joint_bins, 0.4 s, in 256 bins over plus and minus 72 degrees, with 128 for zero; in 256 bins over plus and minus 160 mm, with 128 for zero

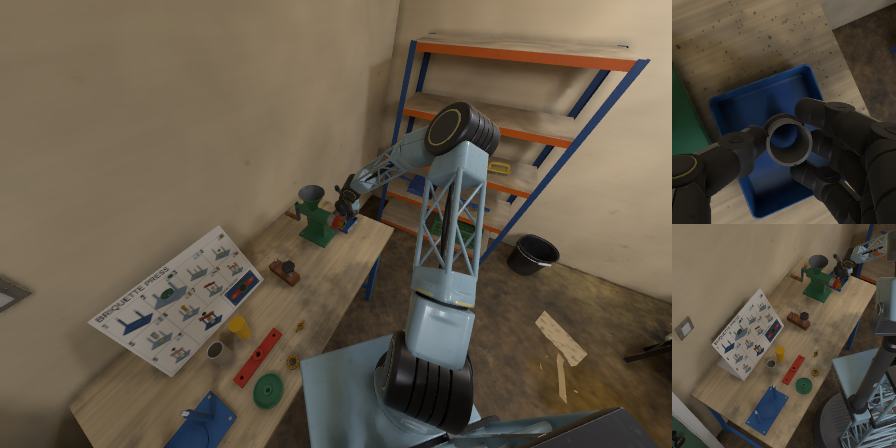R joints 34 51 37 104 -71 22 125, 824 -64 885, 39 4 -92, 27 -96 8, 32, tips 0 -25 176, 30 17 176, 0 30 179, -30 18 176. Torso joints 542. Camera 18 182 1695, 67 -17 -72, -25 -97 0

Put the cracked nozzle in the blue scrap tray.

127 128 127 128 127 127 129 29 128 128 128 128 128 128 128 128 128 128 128 128 128
